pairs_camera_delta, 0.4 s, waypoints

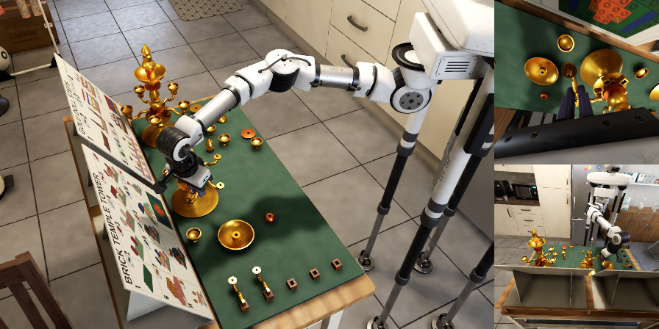R -132 71 1187, 16 53 83, -83 -38 40, 9. Base. Camera 1058, -1 -71 -71

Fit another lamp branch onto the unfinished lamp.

position x=-35 y=-25 z=+16 rotation rx=-0.3 ry=-12.6 rz=-12.1 grip=-9 | base forward=+0 left=+0 turn_left=+0.0
